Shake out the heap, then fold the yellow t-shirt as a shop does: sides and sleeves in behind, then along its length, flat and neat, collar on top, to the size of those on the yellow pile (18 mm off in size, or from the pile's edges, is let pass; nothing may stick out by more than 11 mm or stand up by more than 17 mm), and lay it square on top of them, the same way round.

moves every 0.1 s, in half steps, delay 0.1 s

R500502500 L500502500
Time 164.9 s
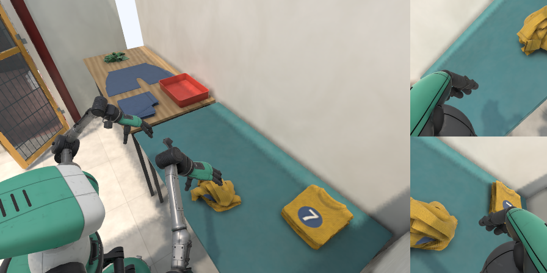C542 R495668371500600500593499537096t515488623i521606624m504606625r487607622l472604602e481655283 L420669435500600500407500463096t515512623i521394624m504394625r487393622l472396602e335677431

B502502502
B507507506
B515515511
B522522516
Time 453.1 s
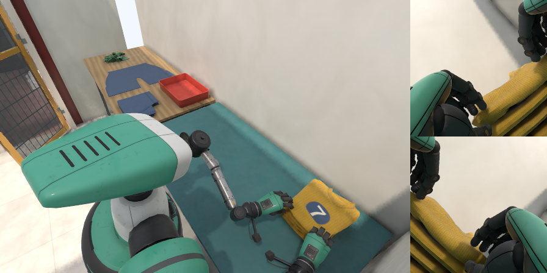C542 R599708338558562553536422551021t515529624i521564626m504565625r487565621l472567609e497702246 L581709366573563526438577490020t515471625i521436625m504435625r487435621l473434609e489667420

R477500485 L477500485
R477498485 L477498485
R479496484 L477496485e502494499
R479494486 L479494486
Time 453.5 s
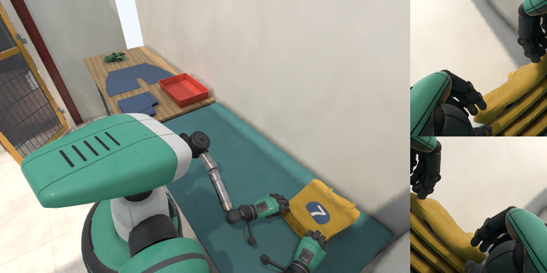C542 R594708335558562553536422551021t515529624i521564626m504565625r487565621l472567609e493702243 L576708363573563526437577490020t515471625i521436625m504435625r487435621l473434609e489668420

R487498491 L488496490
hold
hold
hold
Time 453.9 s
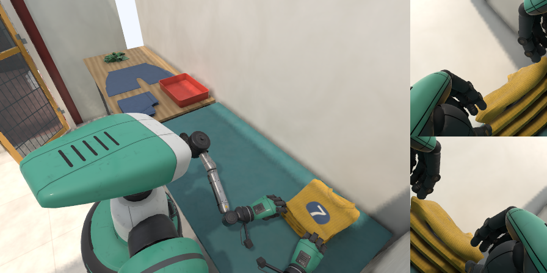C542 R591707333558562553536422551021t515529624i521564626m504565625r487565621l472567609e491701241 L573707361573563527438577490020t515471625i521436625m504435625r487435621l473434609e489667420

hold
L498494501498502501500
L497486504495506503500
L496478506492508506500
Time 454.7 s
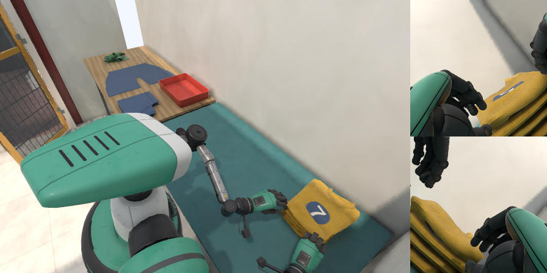C542 R592707333558562553536422551021t515529624i521564626m504565625r487565621l472567609e491700241 L572700363571569515432572489020t515471625i521436625m504435625r487435621l473434609e485662428

L497456517484514513500e470456544
R500502500 L506454521491510518500e479450530
L512454525496506524500e488444521
L524452530500504527500e496440511
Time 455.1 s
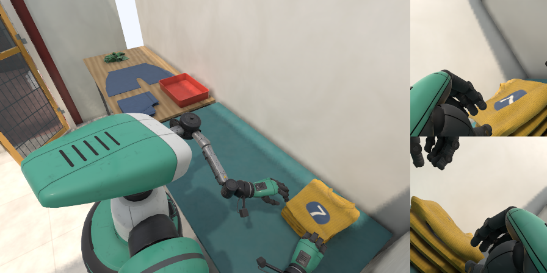C542 R591707333558562553536422551021t515529624i521564626m504565625r487565621l472567609e491701241 L572689367562579500422561490020t515471625i521436625m504435625r487435621l473433609e479649437

L531454536501502529500e500440504
L538456539500502527500e502440499
L541462542500502527500
L543468541500502527500
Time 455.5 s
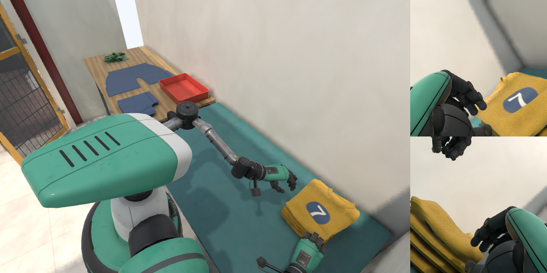C542 R592707333558562553536422551021t515529624i521564626m504565625r487565621l472567609e491701241 L579680374544590499411544491020t515471625i521436625m504435625r487435621l473433609e480637438

L541474538500502527500
L543478537500502527500
L545482536502502526500
L547486537502502526500
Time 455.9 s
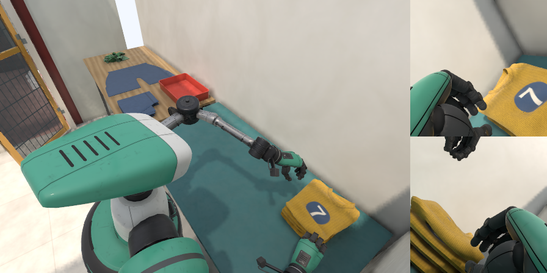C542 R592707333558562553536422552021t515529624i521564626m504565625r487565621l472567609e491701241 L588674383525597499403525493020t515471625i521436625m504435625r487435621l473433609e484630433

L547488537500502527500
L544492534501502524500
L537498529501502520500
L529500522500502513500
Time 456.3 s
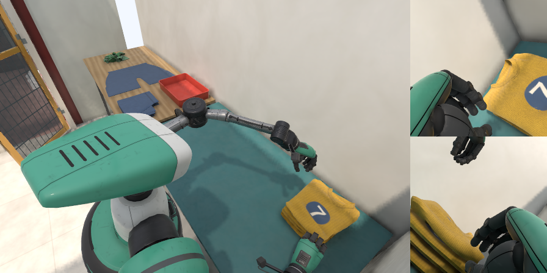C542 R592707333558562553536422552021t515529624i521564626m504565625r487565621l472567609e491701241 L597672390506600500400506495020t515471625i521436625m504435625r487435621l473433609e492630423

L519500515502500508500
L509500509502500504500
hold
hold
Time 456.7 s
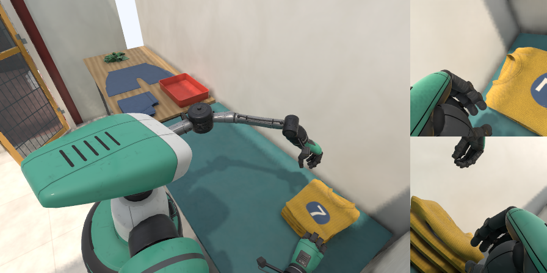C542 R592707333558562553536422551021t515529624i521564626m504565625r487565621l472567609e491701241 L600671392500600500400500496020t515471625i521436625m504435625r487435621l473433609e495631419

L500504500
Ri500501500
Rt514505500i500513501m500505502r500501501 L500502500
Rt539524492i502538498m500522505r499513503l499505500
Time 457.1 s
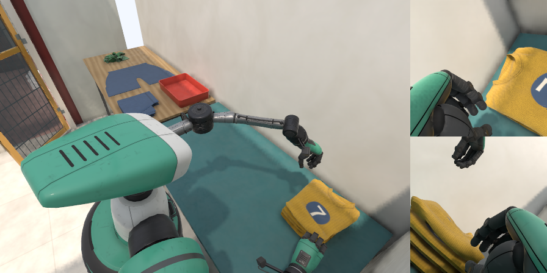C542 R592707333558562553536422551021t516529624i521565626m504565625r487565621l472567609e491701241 L600672392500600500400500495020t515471625i521436625m504435625r487435621l473433609e495631419

Rt548542477i504557487m500553500r497543500l495516499
Rt534555461i505561472m500575480r497559490l490538490
Rt502555456i503536479m501557478r497561474l489543483
Rt490535472i501516487l493533481
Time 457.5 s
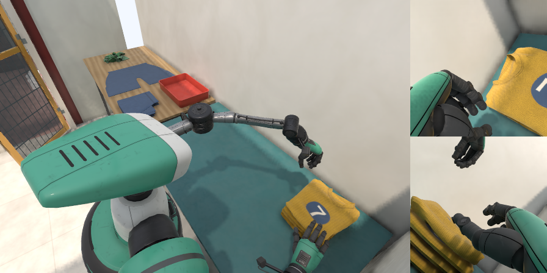C542 R592707333558562553536422552039t570578595i526632608m504632619r484617618l464595605e491701241 L600671393500600500400500495020t515471625i521436625m504435625r487435621l473433609e495631419

Rt489516487i500508492m500510491l498516487
Rt493504498m500507492r499506494l500507493
R500502500l500505495
R506500508500500504500m500503497
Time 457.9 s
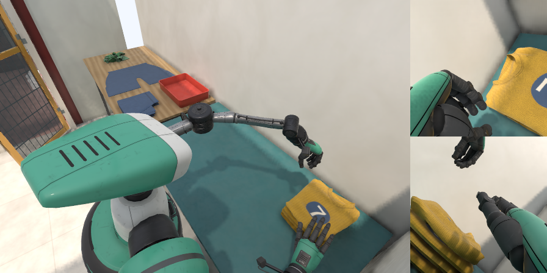C542 R592707333558562553536422552029t556604575i526644597m504652603r482645598l460621587e491701241 L600671392500600500400500495020t515471625i521436625m504435625r487435621l473433609e495631419

R514498515501502506500l500502498
R526496525501504511500
R534496532501504515500
R542496539503506519500
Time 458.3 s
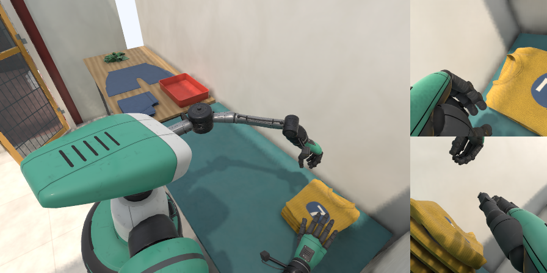C542 R596706337555565552542425550030t555604575i526644597m504653602r482645597l460623585e491706250 L600671392500600500400500495020t515471625i521436625m504435625r487435621l473433609e495631419

R549498545501506520500
R552498550495506521500
R554500549489506519500
R554506549484508517500
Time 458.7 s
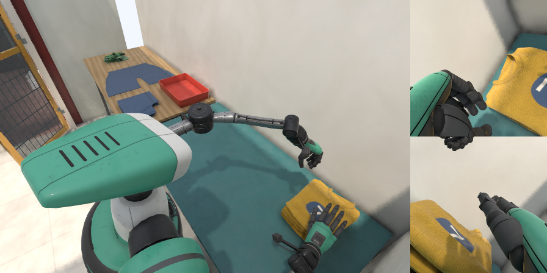C542 R606706347546574549555433550030t555604575i526644597m504653602r482645597l460623585e500709268 L600671392500600500400500495020t515471625i521436625m504435625r487435621l473433609e495631419

R554510549480508514500e566476556
R554514549480506514500e572466542
R555518544480506514500e573458535
R553522539482506513500e563458538
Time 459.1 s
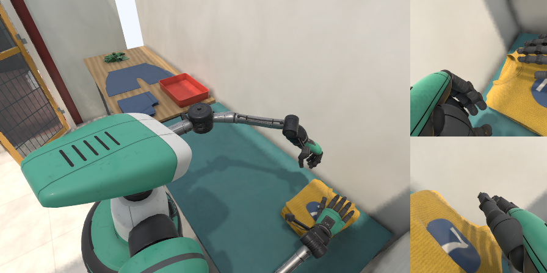C542 R618708357538585536565447555030t555604575i526644597m504653602r482645597l460623585e514705280 L600671393500600500400500495020t515471625i521436625m504435625r487435621l473433609e495631419

R548526534485506510500e555458535
R539534530490504507500e546462524
R533536522494502505500e534468519
R524532513496502504500e523476515
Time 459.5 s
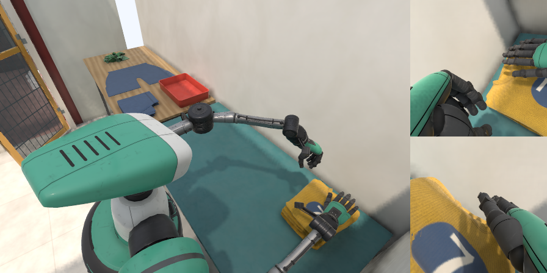C542 R627714364532591526571459557030t555604575i526644597m504653602r482645597l460623585e526696288 L600671393500600500400500495020t515471625i521436625m504435625r487435621l473433609e495631419

R515524508e516482510
R508512503498500501500e508490503
Re504496500
R500502500
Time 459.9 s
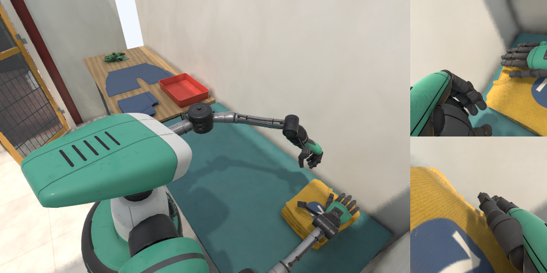C542 R630718365530592524572461558030t555604575i526644597m504653602r482645597l460623585e530691290 L600671393500600500400500495020t515471625i521436625m504435625r487435621l473433609e495631419

hold
R498504501
R497506499498500501500
R499508498497500504500
R499508498496502504500
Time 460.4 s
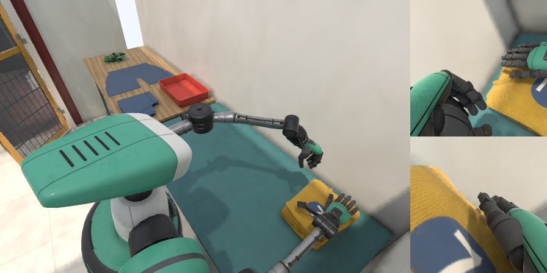C542 R630719365529593523572463558030t555604575i526644597m504653602r482645597l460623585e530691290 L600671393500600500400500495020t515471625i521436625m504435625r487435621l473433609e495631419

R497510499496502504500
hold
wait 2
R500504500
R500508500
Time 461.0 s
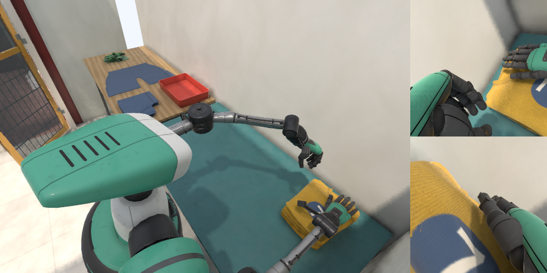C542 R630720365527594521574465558030t555604575i526644597m504653602r482645597l460623585e530691291 L600671393500600500400500495020t515471625i521436625m504435625r487435621l473433609e495631419

R500510500
R499510498
R499510498
R500510500
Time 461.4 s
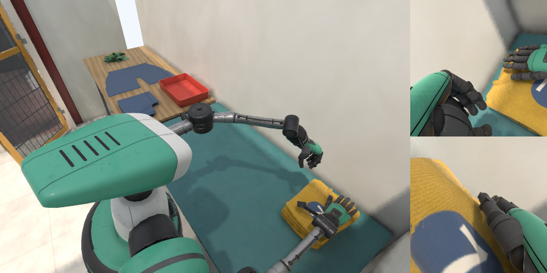C542 R630721365527594521574465558030t555604575i526644597m504653602r482645597l460623585e530691291 L600671393500600500400500495020t515471625i521436625m504435625r487435621l473433609e495631419

R500510500
R500508500
R500508500
R500510500
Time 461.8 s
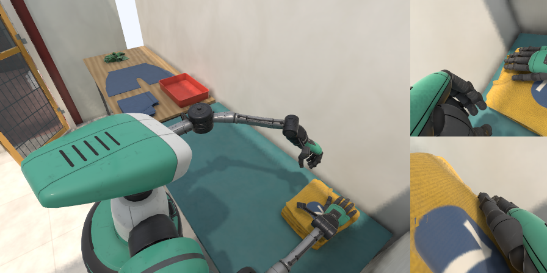C542 R630723365527594521574465558030t555604575i526644597m504653602r482645597l460623585e530691291 L600671393500600500400500495020t515471625i521436625m504435625r487435621l473433609e495631419

R500510500
R498510501
R498508501
R500508500
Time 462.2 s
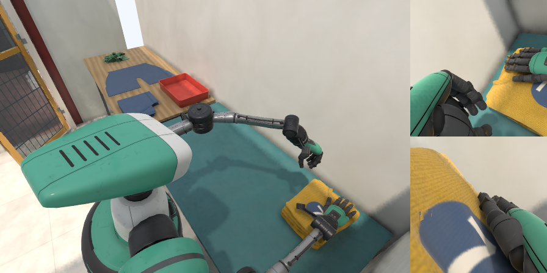C542 R630725365527594521574465558030t555604575i526644597m504653602r482645597l460623585e530691291 L600671393500600500400500495020t515471625i521436625m504435625r487435621l473433609e495631419

R500508500
R500510500
R499510498
R499510498
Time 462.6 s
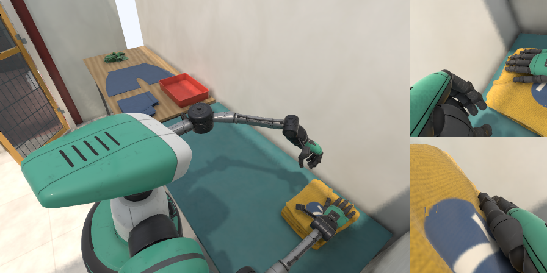C542 R630726365527594521574465558030t555604575i526644597m504653602r482645597l460623585e530691292 L600671393500600500400500495020t515471625i521436625m504435625r487435621l473433609e495631419

R500512500
R500512500t501500500
R500512500
R500514500
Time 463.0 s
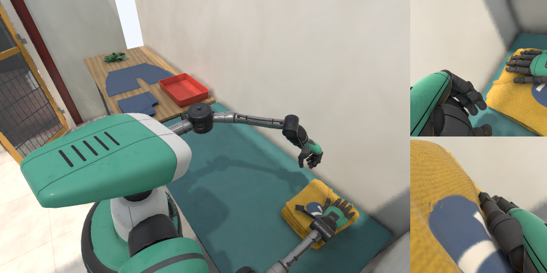C542 R630727365528593522573464558030t555604574i526644597m504654601r482645597l460623585e530692292 L600671392500600500400500495020t515471625i521436625m504435625r487435621l473433609e495631419

hold
R499514498i500499501r501499502
Rm500498502r501498502
R500514500t501499502m500498503
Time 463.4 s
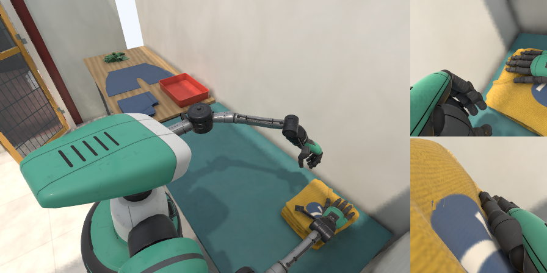C542 R630727365529593523573464558030t555605573i526644596m504655600r482646596l460623585e529692292 L600671392500600500400500495020t515471625i521436625m504435625r487435621l473433609e495631419

Ri501499501
R499514498m500497503r500498503
Rt502498502m500497503r500498503
Rt501498502l499499500
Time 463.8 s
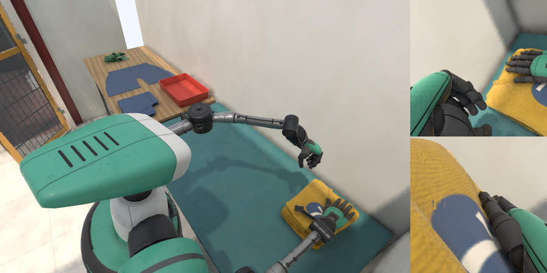C542 R630727365529593523573463557030t556604573i527644596m504654601r483646597l460623585e529692292 L600671392500600500400500495020t515471625i521436625m504435625r487435621l473433609e495631419

Ri500499501m500497503
Rt500499502r500497502
R499516498m500497503
R499518498
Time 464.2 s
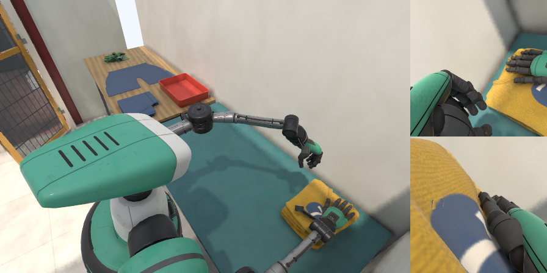C542 R630727365529593523573463557029t556604574i527643597m504654601r483645597l460623585e529692292 L600671392500600500400500495020t515471625i521436625m504435625r487435621l473433609e495631419

Rm500497504r500498503l500500501
Rt501498502
R499518498
Rl501499501
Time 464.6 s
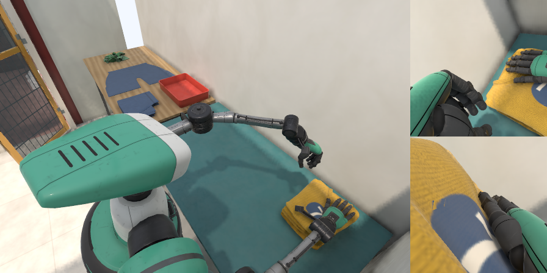C542 R630727365529593523573463557029t555604574i527643597m504654601r483645597l460623585e529692292 L600671392500600500400500495020t515471625i521436625m504435625r487435621l473433609e495631419

Rt501498503
hold
hold
R499520498m500496504r499498502
R502502499498500501500
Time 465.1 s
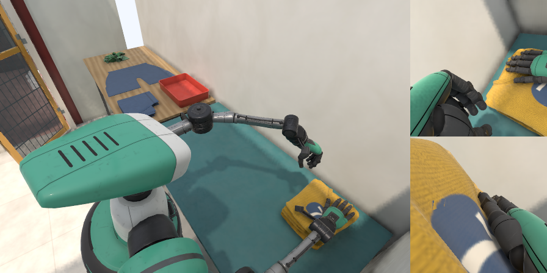C542 R630727365529593523573463557030t556604574i527643597m504654602r483645598l460622585e529692292 L600671392500600500400500495020t515471625i521436625m504435625r487435621l473433609e495631419

R499500498497500504500
R499494498494498505500e512490492
R499478498t501499501i500501500m500499501r500500499
R499464498t501500500r500501499l500501500
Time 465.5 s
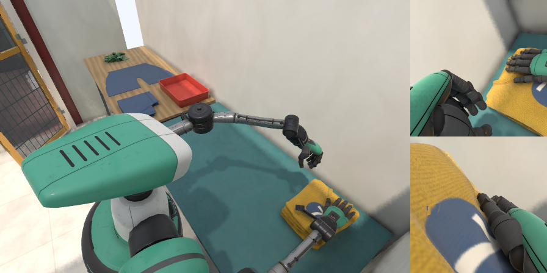C542 R630726365528594522573465558029t556603576i527643597m504651605r482643599l460622586e530692291 L600671393500600500400500495020t515471625i521436625m504435625r487435621l473433609e495631419

R497456499t500501499m500502498
R493458495502500499500t499502498i500500499m500503497
R483466488506498495500t501500499i500499500
R470474479507498492500t501500499l500501499
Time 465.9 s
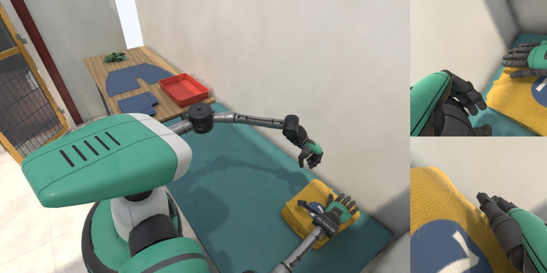C542 R629716364528593522573464558030t556603575i527643597m504653603r482644598l460623585e531691289 L600671393500600500400500495020t515471625i521436625m504435625r487435621l473433609e495631419

R458478470508498489500
R451480464508498489500t498501499i500501500
R447484466509498491500l499501499
R448486468509498491500
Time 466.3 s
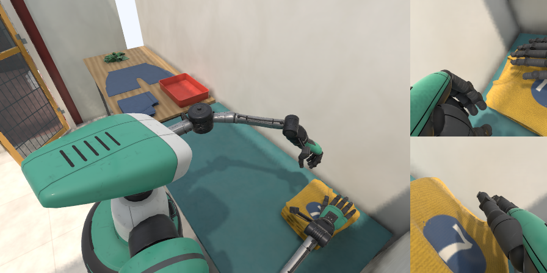C542 R618711357536589529568454556030t556604574i527644596m504653602r482644598l460624584e521700276 L600671392500600500400500495020t515471625i521436625m504435625r487435621l473433609e495631419

R451490469509498491500
R457492472507498492500
R464494478505498493500
R472496480506498495500
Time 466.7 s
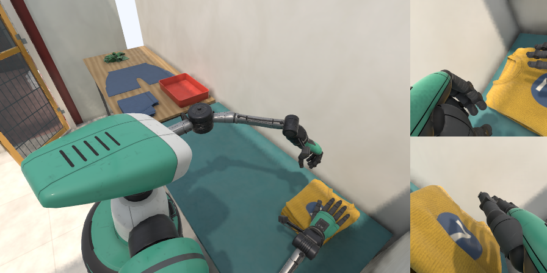C542 R610708352541585534565447555030t555604574i527644597m504653602r482644598l460624584e514703268 L600671392500600500400500495020t515471625i521436625m504435625r487435621l473433609e495631419

R478498487504498496500
R485500492
hold
hold
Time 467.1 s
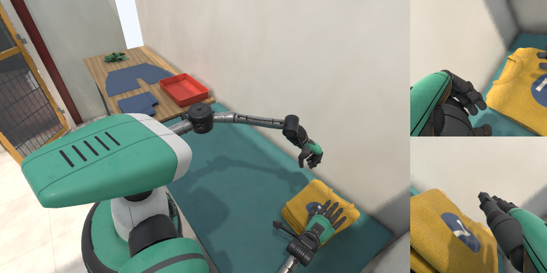C542 R605707349543583536563444554029t555604574i527644597m504653602r482644598l460624584e509705263 L600671392500600500400500495020t515471625i521436625m504435625r487435621l473433609e495631419

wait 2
Lt501500500i500499500
Lt515493499i500487501m500495502r500499501
Lt539477491i502463498m500478505r499487503l498495500
Lt548459476i504440486m500447500r498464502l495485499
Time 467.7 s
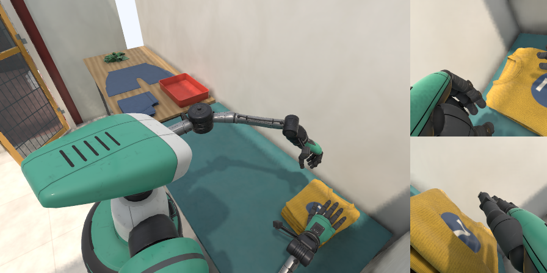C542 R606707349543583536563444554029t555604574i527644597m504653602r482644598l460624584e509705263 L600671393500600500400500495022t524467625i522428626m504432626r487434622l473433609e495631419

Lt534447462i504442475m500425480r496438487l490465492
Lt502446458i503462477m501443478r497442479l489457483
Lt488463470i501482485l492466482
Lt489483486i501492492m500490491r499487490l498483487
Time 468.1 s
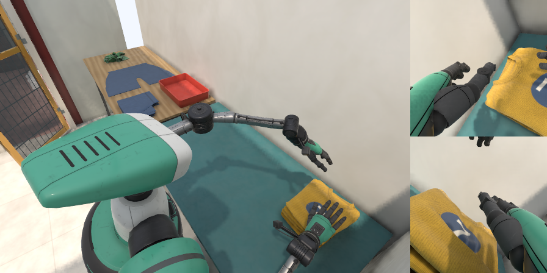C542 R606707349543583536563444554029t555604574i527644597m504653602r482644598l460624584e509705263 L600671393500600500400500495032t565406581i526362603m504356611r483367609l461392598e495631419

Lt494495496i500496496m500493492r499493492l500492492
R499502498 Lr499494493l500494494
R492500493504500498500 L496504497499504498500t498500501i500499499
R483498488505498497500 L496508496500506496500
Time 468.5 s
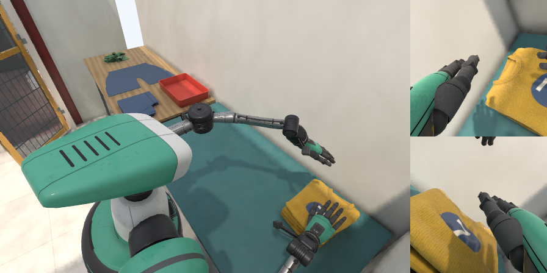C542 R605707348543582537562443553029t555604574i527644597m504653602r482644598l460624584e509705263 L600672392500600500400500497029t555396574i526357597m504347602r482356598l460377586e494631419

R471496483506498495500 L495510494499510494500
R463494476508498494500 L494514487499514494500
R456494470510496493500 L492518484500518491500
R451494469512496492500 L489522479498522487500
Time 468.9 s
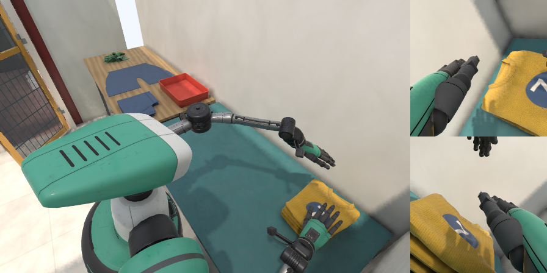C542 R599706345546578542559438551029t555604574i527644597m504653602r482644598l460624584e503705258 L599674390505600499400505505029t555396575i526357597m504347602r482356598l460377585e493633422

R451494469513496491500 L490528476498522487500
R454496470513496491500 L489530474498522487500
R460498473511496490500 L490530471498522487500
R463500476512496492500 L490532471497522486500
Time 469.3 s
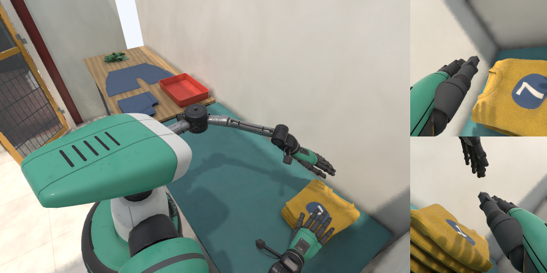C542 R588704338550570551552428546030t555604574i527644597m504653602r482644598l460624584e490703245 L597680384515599496404515523029t555396575i527357597m504347602r482356598l460377585e489639428

R467500478511496495500 L489536465496522487500
R469500482507496496500 L487540460495522489500e493524508
R471502483506496495500 L485540452495522489500
R471502483506496495500 L486544449495522489500
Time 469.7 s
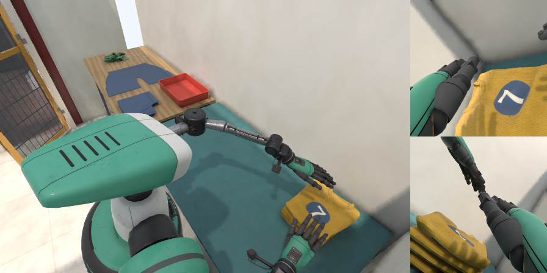C542 R582703334552565556548424543030t555604574i527644597m504653602r482644598l460624584e486700238 L595687377522597491410523537029t555396575i527357597m504347602r482356598l460377585e488643430

R474504484507496496500 L488546448495522489500
R478502487507496496500 L492548448494522487500
R480502487506498495500 L496552453492522488500
R483502488507498496500 L500556460495522489500
